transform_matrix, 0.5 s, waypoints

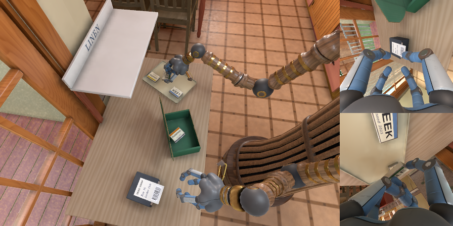R 828 -367 108, 64 1 -77, 77 2 64, 0, tips 0 33 116, 49 1 180, 0 -7 151, -50 -1 180. L 647 336 257, 71 -13 -69, -61 -61 -51, 50, tips 0 35 179, 34 0 179, 0 -34 179, -34 0 179. Base. Camera 673 438 1079, 9 -47 -88, -99 -13 -3
right matrix: -0.020 0.770 0.638 0.828 1.000 0.019 0.009 -0.367 -0.005 0.638 -0.770 0.108; gripper: 0.000; thumb: 0.000 0.033 0.116; index: 0.049 0.001 0.180; middle: 0.000 -0.007 0.151; ring: -0.050 -0.001 0.180
left matrix: 0.350 -0.606 0.715 0.647 -0.783 -0.608 -0.132 0.336 0.514 -0.514 -0.687 0.257; gripper: 0.050; thumb: 0.000 0.035 0.179; index: 0.034 0.000 0.179; middle: 0.000 -0.034 0.179; ring: -0.034 0.000 0.179
base: 0.000 0.000 0.000

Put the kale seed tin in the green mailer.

right matrix: -0.015 0.788 0.615 0.778 1.000 0.015 0.006 -0.255 -0.004 0.615 -0.788 0.129; thumb: 0.000 0.034 0.119; index: 0.037 0.001 0.176; middle: 0.000 -0.013 0.146; ring: -0.037 -0.001 0.176
left matrix: 0.350 -0.605 0.715 0.647 -0.783 -0.608 -0.132 0.336 0.515 -0.513 -0.687 0.257; index: 0.035 0.000 0.179; middle: 0.000 -0.035 0.179; ring: -0.035 0.000 0.179
